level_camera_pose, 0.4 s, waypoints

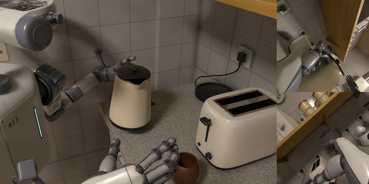R 4 334 379, 38 -1 92, 89 -28 -37, 96, tips 15 -12 123, 21 106 124, 4 106 125, -13 107 122, -28 104 102. L -58 431 883, 9 -24 -97, -97 20 -14, 0, tips 54 -100 78, 22 -49 81, 5 -44 74, -12 -41 69, -29 -44 69. Camera 1548, 0 50 87, 100 1 0
R501583345538499592589472463096t500500500i500500500m500500500r500500500l500500500 L486608471509476403403520486000t500500500i500500500m500500500r500500500l500500500

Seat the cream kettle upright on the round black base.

L486603471510474404404522484000t501500500i500501496m500499497r500499497l500500499
